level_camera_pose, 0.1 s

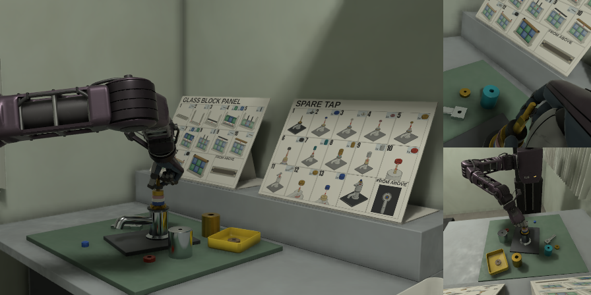R -160 254 1285, -30 94 16, 48 0 88, 11, tips 15 23 91, 14 54 92, 5 38 53, -8 35 47, -18 35 42. Camera 1202, 0 11 99, 100 -1 0
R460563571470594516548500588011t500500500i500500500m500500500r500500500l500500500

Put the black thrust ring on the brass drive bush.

R460565571470594517548500588008t500501499m500500501
